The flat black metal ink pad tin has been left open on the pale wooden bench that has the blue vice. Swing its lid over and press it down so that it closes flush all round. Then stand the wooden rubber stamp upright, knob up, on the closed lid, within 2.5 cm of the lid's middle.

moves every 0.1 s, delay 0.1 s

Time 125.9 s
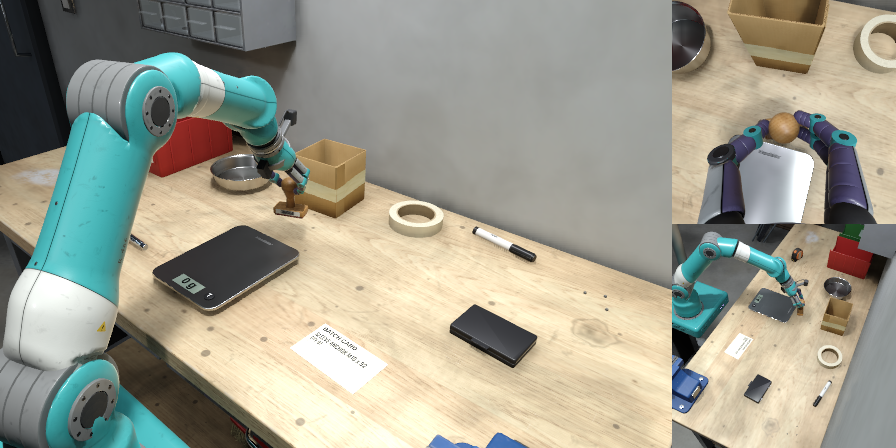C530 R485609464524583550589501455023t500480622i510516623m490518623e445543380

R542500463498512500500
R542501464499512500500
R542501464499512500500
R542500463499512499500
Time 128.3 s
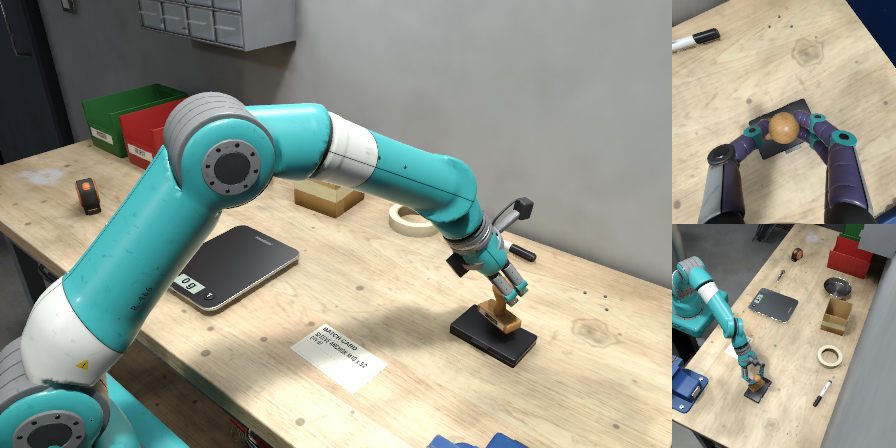C530 R559616399554581524541500409023t500480622i510516623m490518623e472547360

R500511500
R500508500
R500505500
R500502500
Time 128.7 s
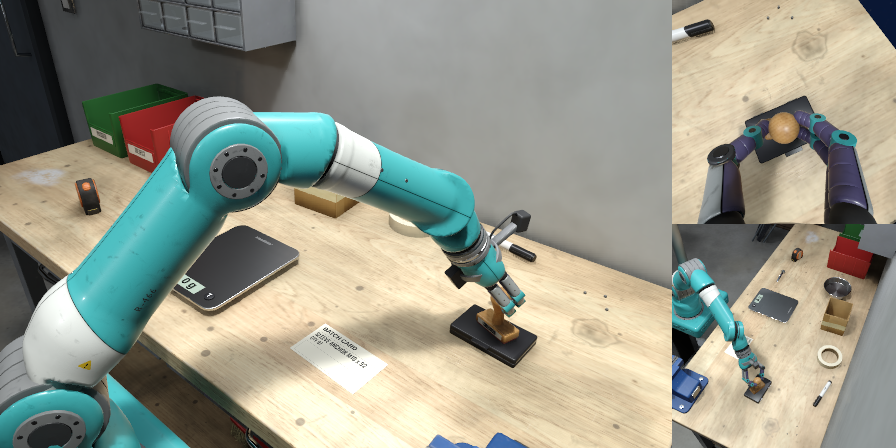C530 R559619399554581524541500409023t500480622i510516623m490518623e473548360

hold
hold
Rt500506498i500496499m500496499
Rt500499500i500499500m500499500
Rt500498500i500501500m500501500
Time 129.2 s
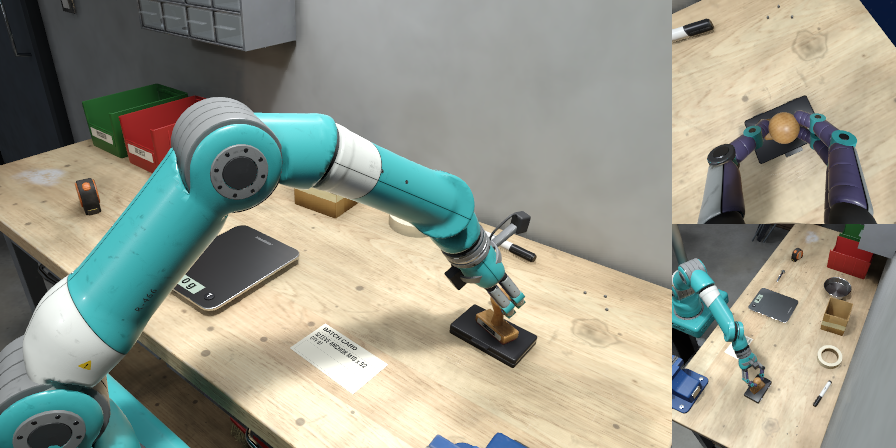C530 R559620399554581524541500409024t500479622i510517623m490518623e473548360

Rt500497500i500503500m500503500
Rt500497500i500504500m500504500
Rt500493500i500510500m500508500
Rt500486500i500517500m500515500
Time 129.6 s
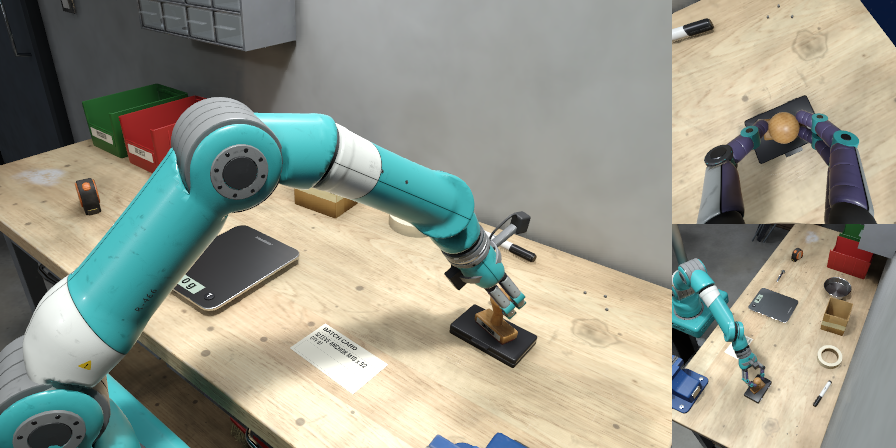C530 R559620399554581524541500409030t500476623i510520623m490521623e473548360

Rt500488500
hold
hold
hold
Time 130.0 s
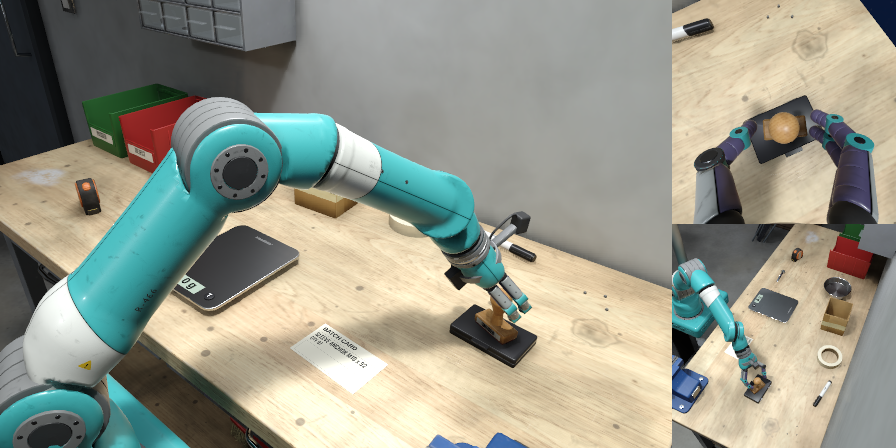C530 R559620399554581524541500409057t500463623i510535623m490535623e473548360

hold
R498497499
R494490497
R489481495
R487471494
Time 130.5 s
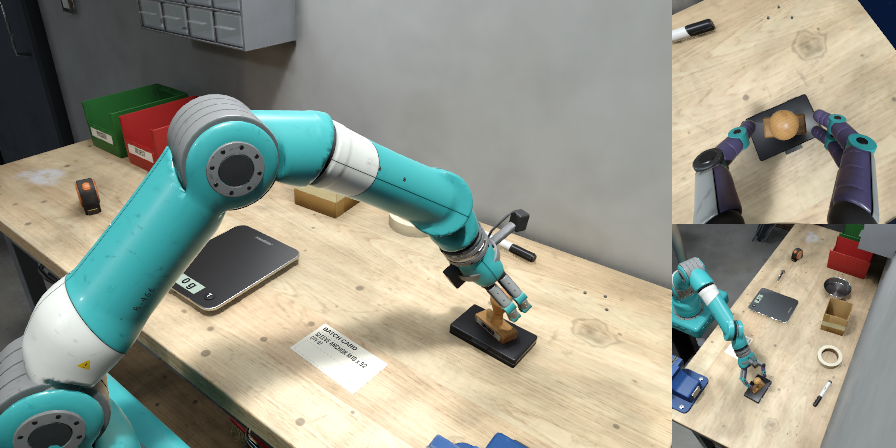C530 R557617398554581524541500409058t500463623i510536623m490535623e470545359

R487464494
R489462495
R492467496
R495476498
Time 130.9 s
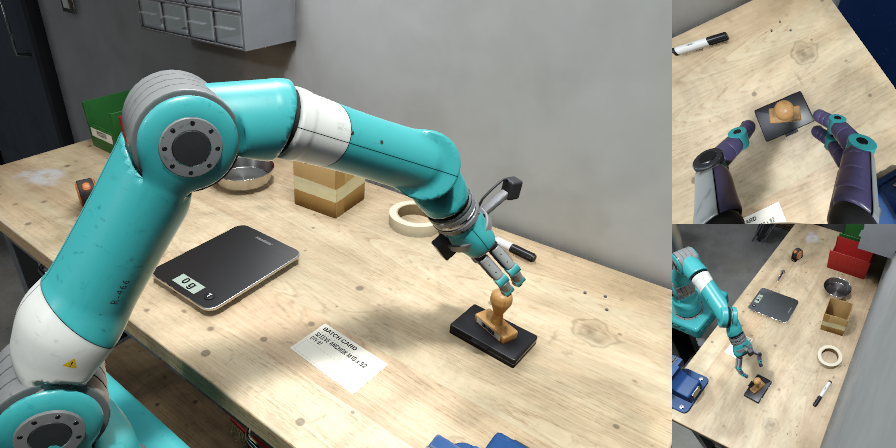C530 R552602396554581525541500409058t500463623i510536623m490535623e463539355

R497486499
R499494500
R500498500
hold
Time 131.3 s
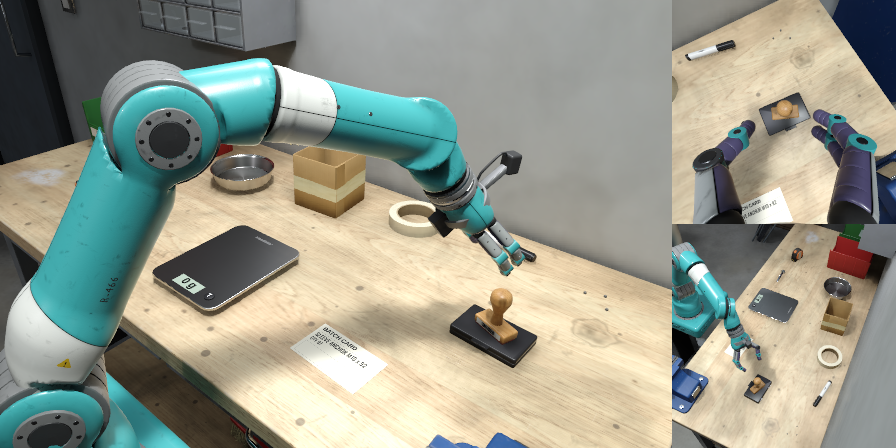C530 R551596395554581524541500409058t500463623i510536623m490535623e461539355

hold
hold
hold
hold
